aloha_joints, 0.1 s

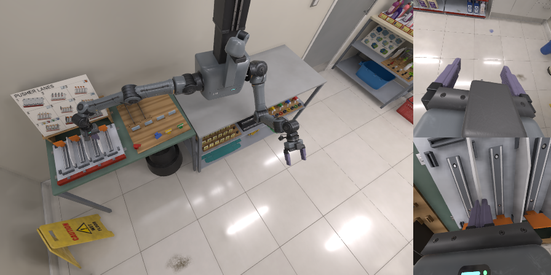R joints -6 98 -103 29 44 62 -60, 45 -916 943, 0 0 -100, 15 -99 0, 3. L joints 33 2 -9 105 20 -87 -11, 675 220 1088, 78 0 -62, 0 -100 0, 94. Torso joints 397. Base. Camera 879 -460 2075, -46 20 -87, 34 94 4
[0.579, 0.031, -0.160, 1.837, 0.346, -1.511, -0.185, 1.00, -0.101, 1.704, -1.803, 0.502, 0.762, 1.084, -1.051, 0.03, 0.397, 0.000, 0.000, 0.000]

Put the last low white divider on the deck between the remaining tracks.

[0.578, 0.031, -0.160, 1.836, 0.346, -1.509, -0.186, 1.00, -0.105, 1.696, -1.801, 0.499, 0.760, 1.080, -1.047, 0.00, 0.397, 0.000, 0.000, 0.000]
